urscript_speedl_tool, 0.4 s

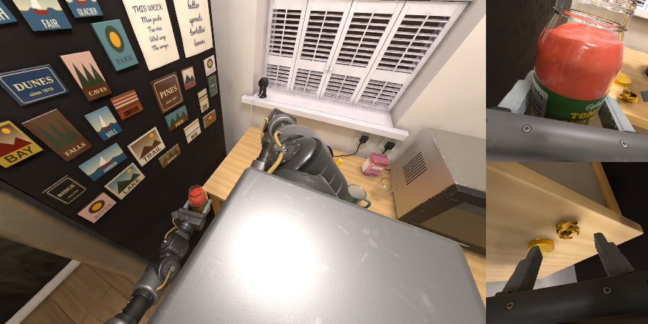R 6 664 388, -22 77 60, -94 0 -34, 70. L -189 651 369, 26 13 96, 97 0 -26, 74. Camera 729, 0 73 68, 100 0 0

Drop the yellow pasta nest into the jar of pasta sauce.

speedl(in_tool([0.000, 0.002, 0.080, 0.00, 0.00, 0.00]), a=5) # right
rq_move(140) # right
speedl(in_tool([0.000, 0.000, 0.000, 0.00, 0.00, 0.00]), a=5) # left
rq_move(106) # left
